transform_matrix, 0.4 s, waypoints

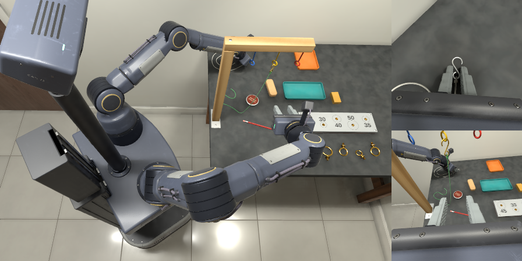R 512 -232 356, 48 70 -53, 83 -56 1, 34. L 787 179 16, 61 -2 -79, -3 -100 0, 13. Base. Camera 14 -424 1103, 26 35 -90, 82 -56 2
right matrix: 0.293 0.827 0.480 0.512 0.443 -0.562 0.699 -0.232 0.848 0.008 -0.531 0.356; gripper: 0.034
left matrix: 0.788 -0.033 0.615 0.787 -0.026 -0.999 -0.020 0.179 0.615 0.000 -0.788 0.016; gripper: 0.013
base: 0.000 0.000 0.000

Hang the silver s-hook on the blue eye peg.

right matrix: 0.290 0.830 0.477 0.513 0.441 -0.558 0.703 -0.232 0.849 0.006 -0.528 0.356
left matrix: 0.788 -0.098 0.607 0.771 -0.018 -0.991 -0.136 0.170 0.615 0.096 -0.783 0.061; gripper: 0.000
base: 0.000 -0.001 -0.001
